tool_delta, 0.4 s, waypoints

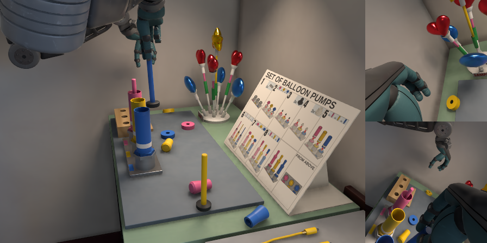R -93 160 847, 2 100 -1, -12 1 99, 4, tips 15 35 124, 24 53 126, 6 56 125, -10 42 56. L -153 270 1269, 0 100 -1, -63 -1 -78, 56, tips 15 -11 125, 23 -82 126, 6 -83 125, -10 -40 66. Base. Camera 1285, 0 38 92, 100 1 0

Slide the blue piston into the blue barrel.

R526508503500501485496t502513496i498492497m499493496r500499500 L500500500500500500501t500500500i500500500m500500500r500500500 B500500500
